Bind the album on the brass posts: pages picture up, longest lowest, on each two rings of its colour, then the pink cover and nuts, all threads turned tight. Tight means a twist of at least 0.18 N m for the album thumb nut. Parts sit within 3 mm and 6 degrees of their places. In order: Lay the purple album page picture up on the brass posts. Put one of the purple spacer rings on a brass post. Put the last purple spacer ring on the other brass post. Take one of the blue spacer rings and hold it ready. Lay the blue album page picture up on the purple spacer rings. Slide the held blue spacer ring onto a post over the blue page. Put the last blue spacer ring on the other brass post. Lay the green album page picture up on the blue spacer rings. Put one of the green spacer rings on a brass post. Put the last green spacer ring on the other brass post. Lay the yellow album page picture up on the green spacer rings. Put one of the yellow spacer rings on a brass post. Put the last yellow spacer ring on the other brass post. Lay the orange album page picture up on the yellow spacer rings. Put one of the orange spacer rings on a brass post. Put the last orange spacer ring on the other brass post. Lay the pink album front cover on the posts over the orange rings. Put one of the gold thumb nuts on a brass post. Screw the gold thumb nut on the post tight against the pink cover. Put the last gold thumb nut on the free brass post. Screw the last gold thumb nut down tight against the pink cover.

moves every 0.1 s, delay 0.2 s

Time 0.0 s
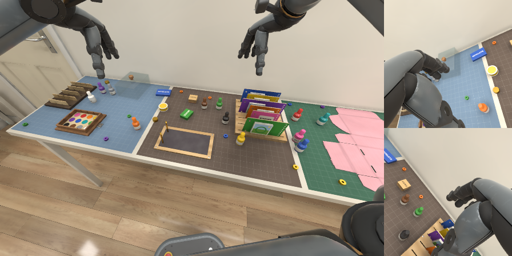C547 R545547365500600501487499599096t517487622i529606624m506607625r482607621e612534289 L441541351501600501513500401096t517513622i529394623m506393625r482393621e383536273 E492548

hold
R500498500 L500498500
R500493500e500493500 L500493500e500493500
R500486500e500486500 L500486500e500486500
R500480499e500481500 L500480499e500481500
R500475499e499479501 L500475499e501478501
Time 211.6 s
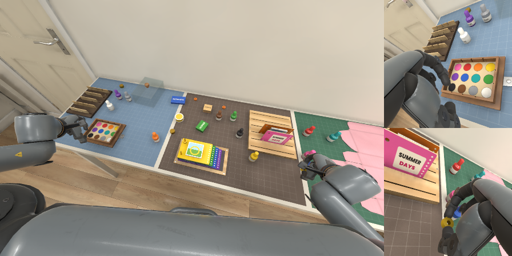C555 R606635299500600500562500578005t517530607i525559609m506544566r487542558e606576190 L389624331500600500547500412015t518476607i526432609m506456575r487460566e377520242 E504556

R453488541500489500500
R448489535500489501500
R444490528500489501500
R440491519501489501500
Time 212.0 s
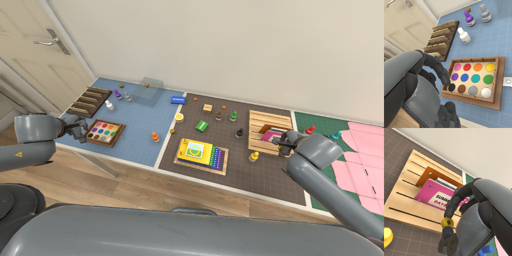C555 R587630318500600500550500587005t517530607i525559609m506544566r487542558e615585215 L389624331500600500547500412015t518476607i526432609m506456575r487460566e377520241 E504556

R437493511501489501500t500503499r500501500
R436495504500490501500e483520539
R436496499500490500500
R436498496500489500500
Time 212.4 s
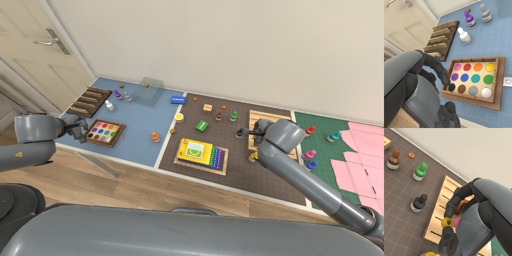C555 R562627327500600500535500594005t517530607i525559609m506544566r487542558e611594235 L389624331500600500547500412015t518476607i526432609m506456575r487460566e377520241 E504556

R436500494500489501500
R436502493500489501500
R437504491500488501500e469513530
R437506490500487501500
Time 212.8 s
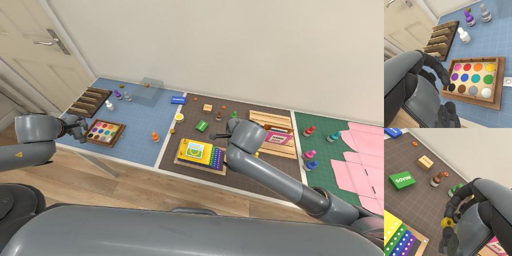C555 R535626326500600500521500598005t517530607i525559609m506544566r487543558e600603250 L389624331500600500547500412015t518476607i526432609m506456575r487460566e377520241 E504556

R438508488500487501500
R440509488500487501500
R444510488500488501500e468505518
R461515491500492500500
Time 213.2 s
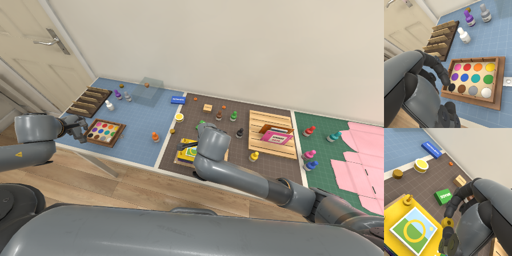C555 R507628322500600500502500600005t516530607i525559609m506544566r487543558e586609262 L389624331500600500547500412015t518476607i526432609m506456575r487460566e377520241 E504556

R479520495499496501500
R493514499499498501500
R499505499
hold
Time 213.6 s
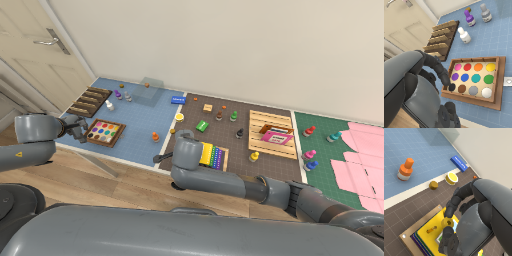C555 R490635318500600500490500599005t516530607i525559609m506544566r487543558e576610267 L389624331500600500547500412015t518476607i526432609m506456575r487460566e378520241 E504556

hold
R500505500501500501500
R500509500
R500510500501500501500
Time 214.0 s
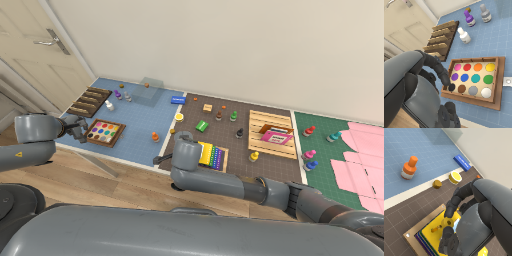C555 R489636318500600500489500599005t516530607i525559609m506544566r487543558e576611267 L389624331500600500547500412015t518476607i526432609m506456575r487460566e377520241 E504556

R500509500
R500513500
R500518500
R500518500
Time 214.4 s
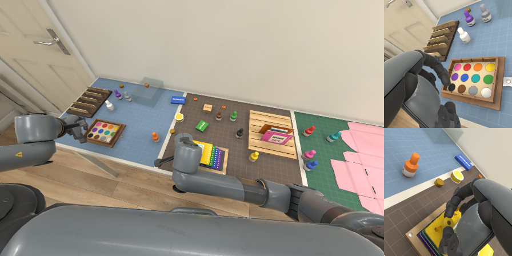C555 R489639318499600501489499599005t516530607i525559609m506544566r487543558e577611265 L389624331500600500547500412015t518476607i526432609m506456575r487460566e377520241 E504556

R501514500t501502500
R501507500t500501500i500499500e502499501
Rt500499500i500501500
Ri500502500
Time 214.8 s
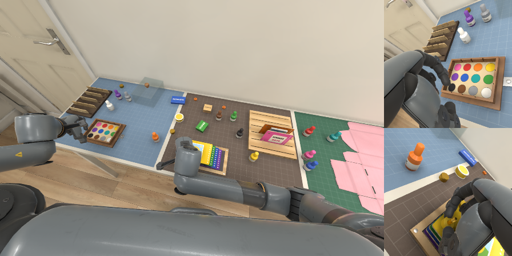C555 R489647318499600501489499599005t516530607i525559609m506544566r487543558e577612263 L389624331500600500547500412015t518476607i526432609m506456575r487460566e377520241 E504556

Rt500498500i500502500
Rt500497500i500503500
Rt500494501i501508500m500500501r500499501
Rt501496500i501508500m500500505r500499504
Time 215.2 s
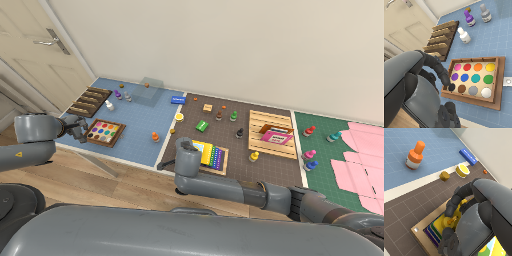C555 R489647318499600501489499599007t516529607i525561609m506544566r487543558e578611264 L389624331500600500547500412015t518476607i526432609m506456575r487460566e377520241 E504556

Rt501498500i501505500m500500506r500498506
Rt501500500i500501500m500500506r500499505
Rm500500504r500499504
Rm500500503r500500503
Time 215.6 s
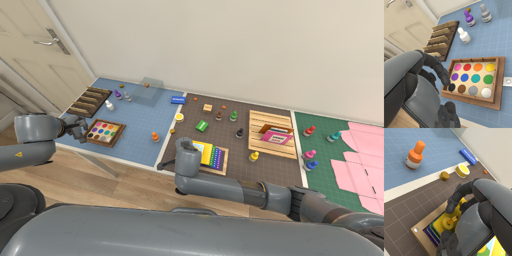C555 R489647318499600501489499599016t517524607i526569609m506544570r487541562e578611264 L389624331500600500547500412015t518476607i526432609m506456575r487460566e377520241 E504556

hold
hold
R500488500
R503476501
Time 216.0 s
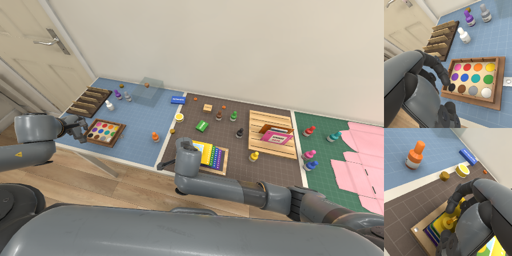C555 R489647318499600501489499599015t517524607i526568609m506544575r487540566e578611264 L389624331500600500547500412015t518476607i526432609m506456575r487460566e377520241 E504556

R519476509500500503500
R538483518500500506500
R551488525500501508500e547482486
R556490527500501509500e549477483
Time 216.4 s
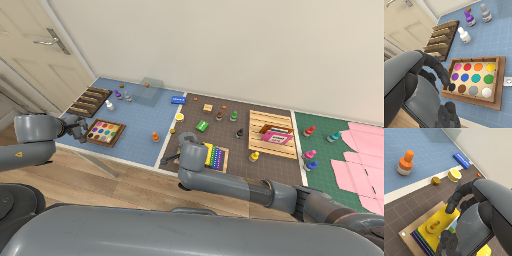C555 R495639320496600501489499599015t517524607i526568609m506544575r487540566e581610264 L389624331500600500547500412015t518476607i526432609m506456575r487460566e378520241 E504556

R557490528500500509500e546474480
R557490528500500509500e542472479
R555491528501500509500e538469482
R555491527501501509500
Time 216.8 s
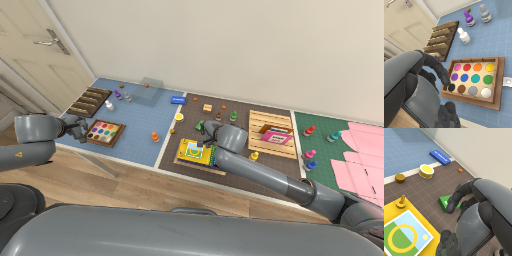C555 R517635332483598501489498599015t517524607i526568609m506544575r487541566e600601257 L389624331500600500547500412015t518476607i526432609m506456575r487460566e377520241 E504556

R556491528500501509500
R556491528500500509500
R556491528500500509500
R556492527500501509500
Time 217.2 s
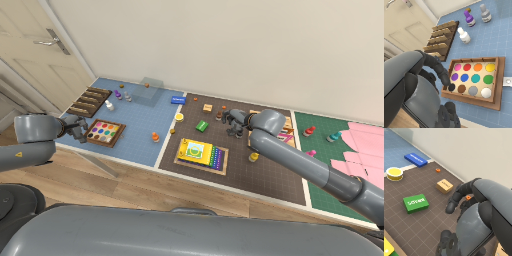C555 R538631343471596501490496599015t517524607i526568609m506544575r487541566e615587250 L389624331500600500547500412015t518476607i526432609m506456575r487460566e377520241 E504556

R556492528500501509500
R556491528500501509500
R555491528500501509500
R552492526500501508500
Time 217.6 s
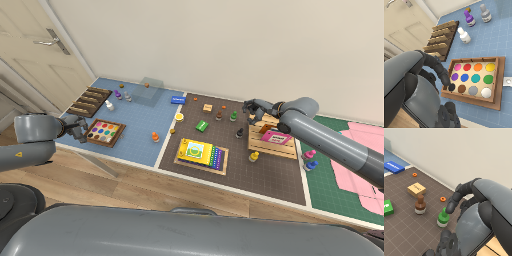C555 R565627356457590501491495599015t517524607i526568609m506544575r487541566e623572249 L389624331500600500547500412015t518476607i526432609m506456575r487460566e377520241 E504556

R542494520500500507500
R528496513500500505500
R514498506
hold
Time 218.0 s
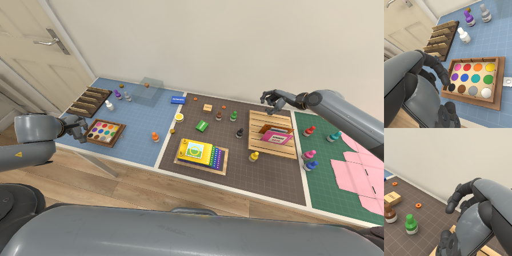C555 R583624365447585501492494600015t517524607i526568609m506544575r487541566e623568254 L389624331500600500547500412015t518476607i526432609m506456575r487460566e377520241 E504556

hold
R499500500
B500500498
L500500500 B500500489
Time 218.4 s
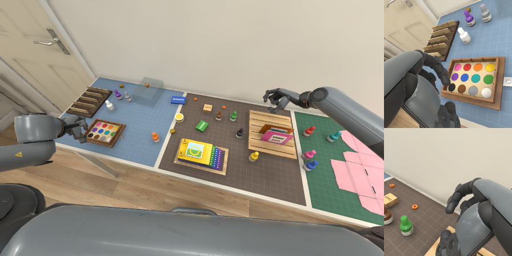C555 R587623367446584501493494600015t517524607i526568609m506544575r487541566e623569255 L389624331500600500547500412015t518476607i526432609m506456575r487460566e377520241 E504556

B500500472
R501500499 L501500500 B500500453
R503500499 L502499501 B500500441
B500500437
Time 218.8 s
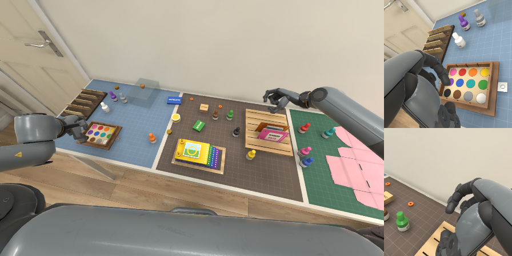C555 R587623367446584501493494600015t517524607i526568609m506544575r487541566e623569257 L389624331500600500547500412015t518476607i526432609m506456575r487460566e378520239 E504556

B500500442
L500500500 B500500454
B500500472
L498501499
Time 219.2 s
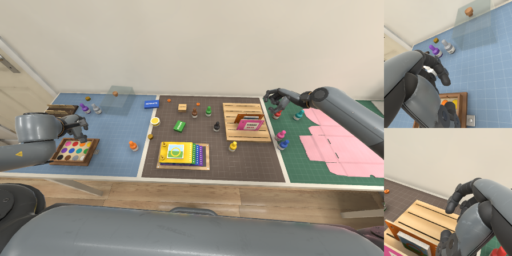C555 R587624367446584501493494600015t517524607i526568609m506544575r487541566e622568257 L389624331500600500547500412015t518476607i526432609m506456575r487460566e376520239 E504556

R497500501
L498500499
hold
hold
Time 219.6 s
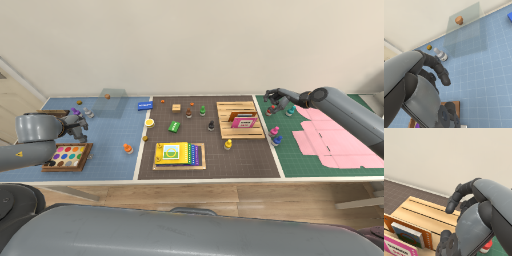C555 R586623367446584501493494600015t517524607i526568609m506544575r487541566e623569255 L389624331500600500547500412015t518476607i526432609m506456575r487460566e377520242 E504556

hold
hold
hold
hold
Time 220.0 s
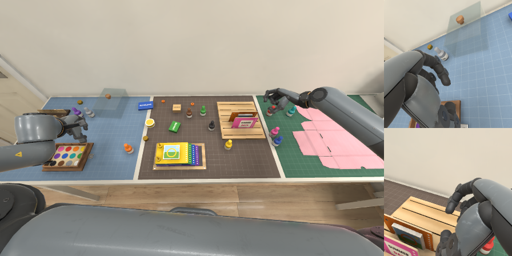C555 R586624367446584501493494600015t517524607i526568609m506544575r487541566e623569255 L388624331500600500547500412015t518476607i526432609m506456575r487460566e377520241 E504556

Rt500497505i500506507m500500507
Rt499486514i501519515m500504525
Rt500475515i502531513m500529543
Rt500470508i502526506m500553539
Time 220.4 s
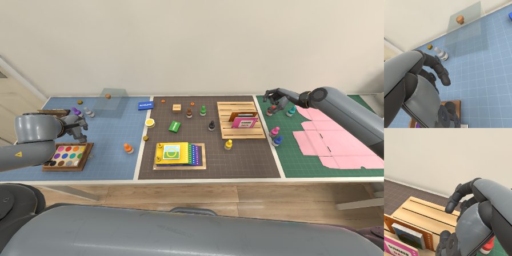C555 R586623367446584501493494600019t517522611i526573614m506543580r487541566e623569255 L389624331500600500547500412015t518476607i526432609m506456575r487460566e377520241 E504556

Rt501478501i502517499m500552522
Rt500489499m500535506
Rt500495499m500516500
R499500500i500501500m500507499
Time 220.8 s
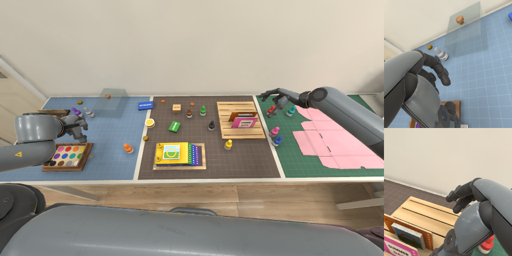C555 R586623367446584501493494600093t517491623i529604624m506596625r487541566e623569255 L389624331500600500547500412015t518476607i526432609m506456575r487460566e377520241 E504556

hold
hold
hold
hold
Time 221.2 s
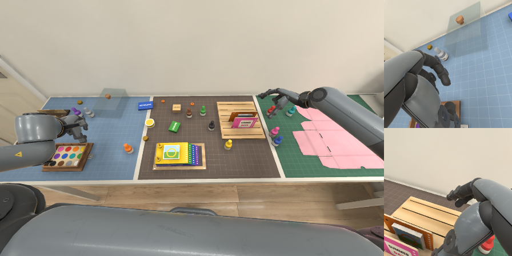C555 R586624367446584501493494600096t517488622i529606623m506607624r487541566e623569255 L389624331500600500547500412015t518476607i526432609m506456575r487460566e377520241 E504556

R501501500500500504500t500507501i500499500m500498500 L500500499
R502503499500500508500t500513501i499493501m500492500
R503504499500500511500t500516501i499488501m500487500
R503504498500500512500t500514500i499486500m500487500
R503504499500501512500t500514500i499487500m500488500
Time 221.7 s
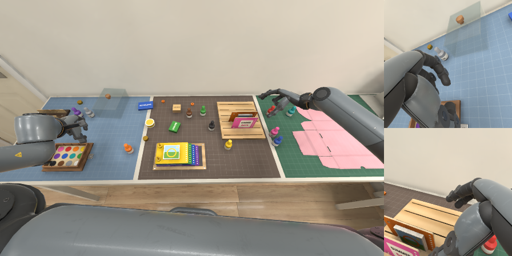C555 R586624367440580501493493600087t517497623i529601624m506602624r487541566e622571255 L389624331500600500547500412015t518476607i526432609m506456575r487460566e377520241 E504556

R503505499500501511500t500513500i499488500m500488500
R502505498500500511500t500513500i499487500m500488500
R502504498500500512500t500511500i499488500m500488500
R503504499499500512500t500509500i499488500m500488500
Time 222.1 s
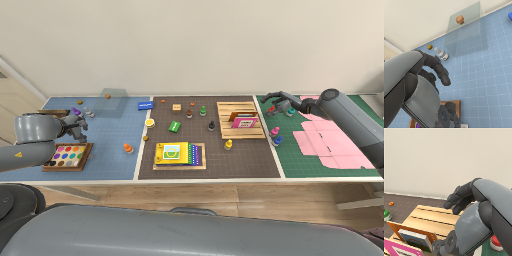C555 R587626367427568502495492600053t517514623i527583625m506585624r487541566e619577255 L389624331500600500547500412015t518476607i526432609m506456575r487460566e377520241 E504556

R503505499499500511500t500508500i499488500m500488500
R502505499500500510500t500497500i500499500m500498500
R502506499500501510500t500503499i500498499m500498499r500500499
R502509499500501509500t499500500i500498500m500498500r500500501
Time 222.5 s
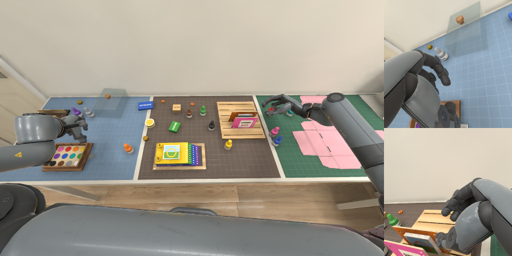C555 R588627366416554501496492600027t517525623i525568625m506570624r487541566e616583256 L388624331500600500547500412015t518476607i526432609m506456575r487460566e377520241 E504556

R501511499500500508500t500503500m500496500r500500501
R500512499500500505500t500503501i500497501m500496501
R501511500500500502500t500501500i500499500m500499500
R500506500t500506499i500497499m500498499r500500497
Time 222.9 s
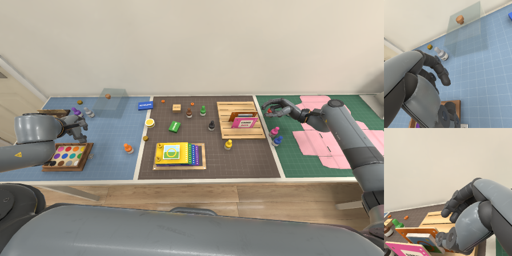C555 R588631365410543502498492600025t517526623i525567625m506568624r487540567e612588258 L389624331500600500547500412015t518476607i526432609m506456575r487460566e377520241 E504556

R500502500t500501500i500499500m500499500r500500499
R500500500500500500500
R500500500i500501500r500500501
R499500500
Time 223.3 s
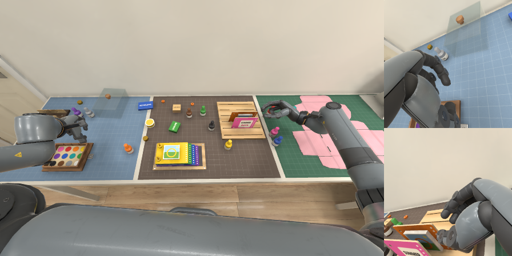C555 R588633365409542502498492600020t517529623i525565625m506566624r487540566e610590259 L389624331500600500547500412015t518476607i526432609m506456575r487460566e377520241 E504556

R493503499499499500500
R487506499498499500500
R485507499e500501500
R486507500499500500500
R487506500
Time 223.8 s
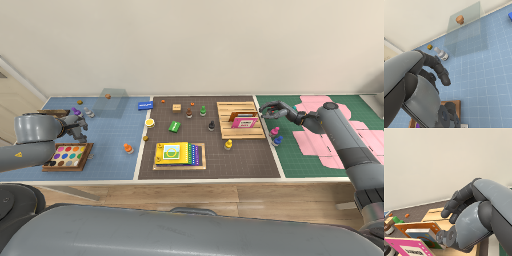C555 R585634365409542501497493600021t517528624i525565624m506566625r487541566e610590259 L388624331500600500547500412015t518476607i526432609m506456575r487460566e377520241 E504556

R488505500
R493503499
hold
R500500500
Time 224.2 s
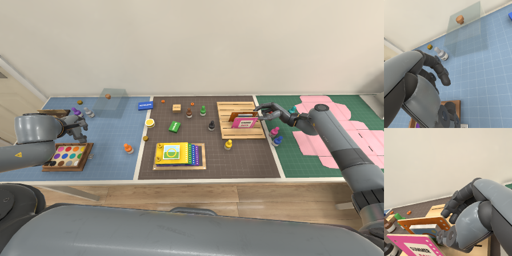C555 R579637365409542500497494600021t517528624i525565624m506566625r487541566e609591259 L389624331500600500547500412015t518476607i526432609m506456575r487460566e377520241 E504556

Rt500503500i500499500m500497500
Rt500505500i500496500m500495500
Rt500505500m500495500
Rt500505500i500496500m500495500
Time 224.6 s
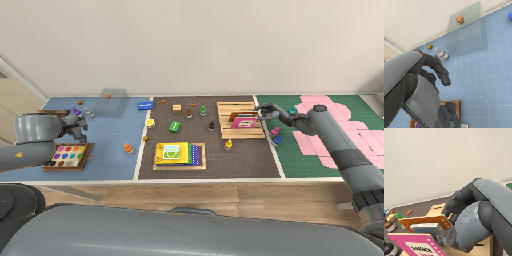C555 R579637365409542500497494600019t517530624i525565624m506564625r487541566e609591259 L389624331500600500547500412015t518476607i526432609m506456575r487460566e377520241 E504556

Rt500505500i500496500m500495500
Rt500505500i500496500m500495500
Rt500505500i500496500m500499500
Rt500505500i500496500
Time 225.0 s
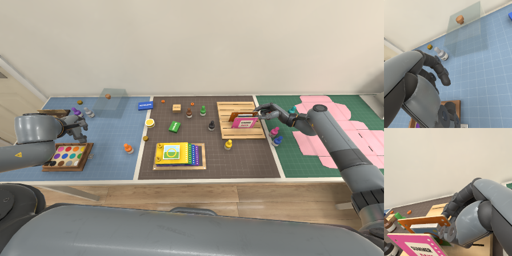C555 R579637365409542500497494600007t517536624i525560624m506559625r487541566e609591259 L389624331500600500547500412015t518476607i526432609m506456575r487460566e377520241 E504556

Rt500502500i500500499m500498499
Rt501507497i500497498m500494497r500500499
Rt502519491i499490496m500488494r500500497
Rt504529484i499484494m500483491
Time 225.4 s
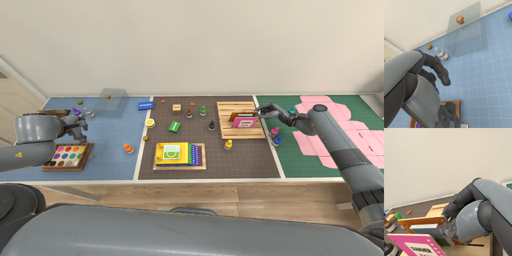C555 R579637365409542500497494600001t517540624i524558625m506558625r487541566e609591259 L389624331500600500547500412015t518476607i526432609m506456575r487460566e377520241 E504556

R501500499t504529484m500483491r500500497
R501498499t505528485r500500497
R501490499i499485493
R501479499r500500497
R502467499 L500499500
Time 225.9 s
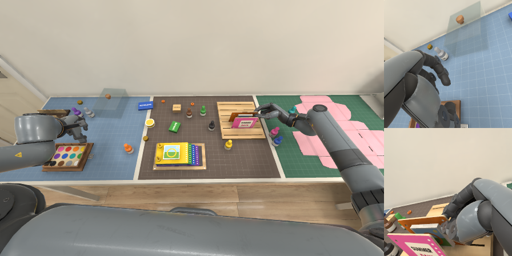C555 R579637365409542500497494600000t516543622i524556624m506557624r487541562e609591258 L389624331500600500547500412015t518476607i526432609m506456575r487460566e377520241 E504556

R500460499r500501497
R500457500e515481493
R499459500500499501500e514480495
R499466500i499484493r500501499
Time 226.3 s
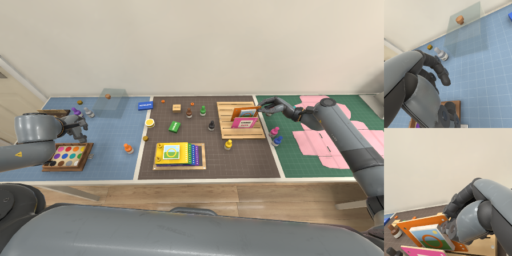C555 R579625365409542500497494600000t517543622i524557624m506556624r487541559e614587255 L388624331500600500547500412015t518476607i526432609m506456575r487460566e377520242 E504556

R499475500 L500500499
R500487500
R500496500
hold
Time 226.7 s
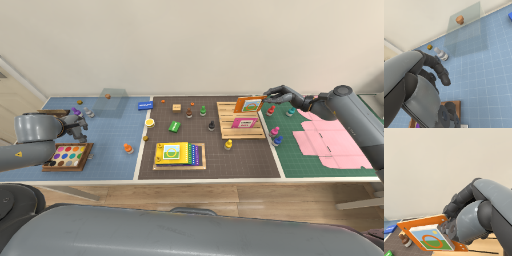C555 R579611365409542500497494600000t517543622i524557624m506556624r487542557e619580253 L389624331500600500547500412015t518476607i526432609m506456575r487460566e377520241 E504556

hold
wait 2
R498499500
R492498499498499500500
R483497498496497499500
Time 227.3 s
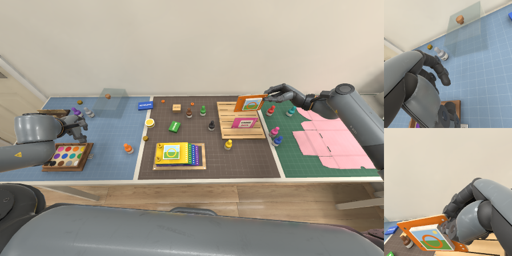C555 R579609365409542500497494600000t517543622i524557624m506556624r486542557e619579253 L388624331500600500547500412015t518476607i526432609m506456575r487460566e377520241 E504556

R475495498494496498500e500497505
R468493497492495498500e499498507
R462492495490494497500e500496508
R460491493488495496500e500494511
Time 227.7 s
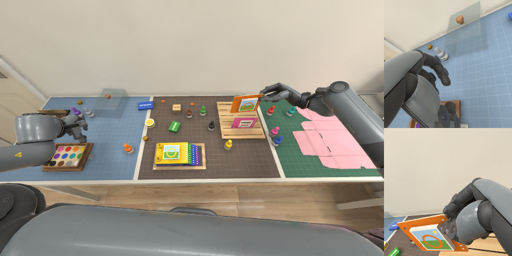C555 R572608364410543494493499600000t517543622i524557624m506556624r486542557e619578254 L388624331500600500547500412015t518476607i526432609m506456575r487460566e377520241 E504556

R458490492486496496500e500492512
R456489490484497495500e499491515
R456490489483498494500e497493517
R456489488481499494500e496492519 L500500501
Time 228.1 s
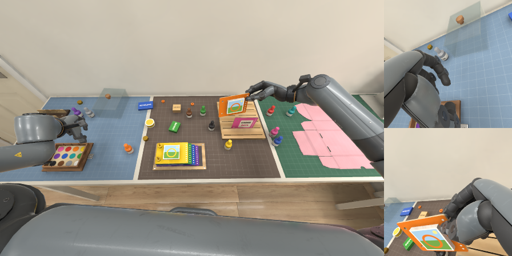C555 R555604361413545480486517598000t517543622i524557624m506556624r486542557e619576259 L388624331500600500547500412015t518476607i526432609m506456575r487460566e377520241 E504556

R456489486479501493500e494492522
R455490485477503492500e491494525 L500500500
R455491483475504492500e487496528
R456491481473506493500e484497529
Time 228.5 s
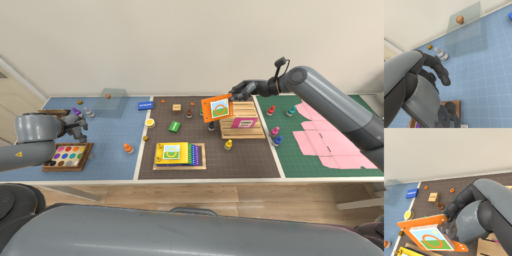C555 R537600355418546466489545588000t517543622i524557624m506556624r486542557e617572267 L389624331500600500547500412015t518476607i526432609m506456575r487460566e377520241 E504556

R456491480473507493500t505527486m500485492e482499529
R458492478473508493500e480502527
R460493477473509494500e478505524
R462494476474509496500e479507519
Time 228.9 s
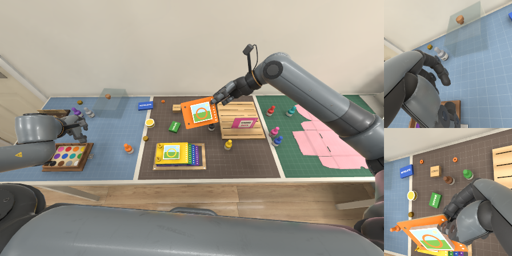C555 R518596347420540456502576565000t517543622i524557624m506556624r486542557e611571279 L388624331500600500547500412015t518476607i526432609m506456575r487460566e377520241 E504556

R466496475477508497500e480510515
R471496476480508498500e483512510
R475497478483507499500e486512506
R480498482486506499500e489511503
